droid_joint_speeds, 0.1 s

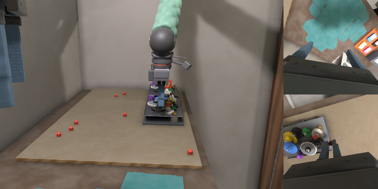R joints 9 95 -56 139 53 -57 82, 344 -461 901, 0 0 -100, 42 91 0, 13. L joints 79 28 -85 102 80 -92 74, 739 -13 1094, 0 0 -100, 0 100 0, 110. Torso joints 836. Base. Camera 693 297 1153, -33 -91 -26, -94 34 0

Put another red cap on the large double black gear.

[0.03, 0.25, -0.16, -0.10, 0.12, 0.33, -0.19, 1.00, 0.00, 0.00, 0.00, 0.00, 0.00, 0.00, 0.00, 0.00, 0.000, 0.000, 0.000, 0.00]
